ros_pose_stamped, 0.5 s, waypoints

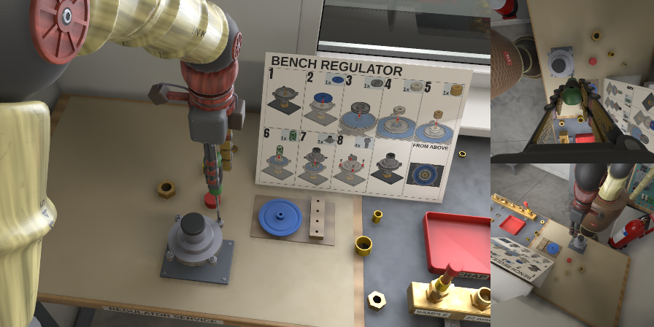R 481 -98 260, 0 0 -100, 100 -10 0, 30. Camera -37 -179 950, 61 4 -79, 7 -100 1
pose: {position: {x: 0.4814, y: -0.0977, z: 0.2600}, orientation: {x: 0.740, y: 0.673, z: 0.002, w: 0.001}}
gripper: {position: 0.0303}

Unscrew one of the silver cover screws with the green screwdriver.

pose: {position: {x: 0.4819, y: -0.0975, z: 0.2571}, orientation: {x: 0.972, y: 0.235, z: 0.001, w: 0.001}}
gripper: {position: 0.0210}
